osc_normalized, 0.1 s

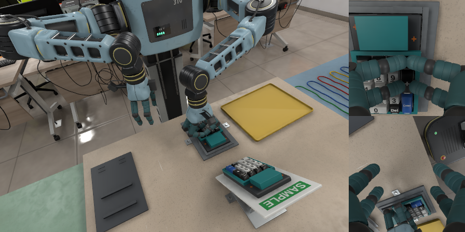R 367 -216 135, 0 0 -100, -90 43 0, 70, tips 19 -43 131, 19 43 131, -19 43 131, -19 -43 131. L 467 -63 28, 17 0 -98, 0 -100 0, 0, tips 19 6 108, 19 -7 108, -19 -10 108, -19 11 108. Base. Camera 816 -248 543, -67 18 -72, 39 91 -13

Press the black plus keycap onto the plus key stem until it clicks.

[0.000, 0.000, 0.000, 0.000, 0.000, 0.000, -0.25, 0.000, 0.000, 0.000, 0.000, 0.000, 0.000, 0.000, 0.000, 0.000, 0.000, 0.000, 0.000, -0.001, 0.000, -0.003, 0.000, 0.004, 0.001, 1.00, 0.000, 0.000, 0.000, 0.000, 0.000, 0.000, 0.000, 0.000, 0.000, 0.000, 0.000, 0.000, 0.000, 0.000, 0.000]
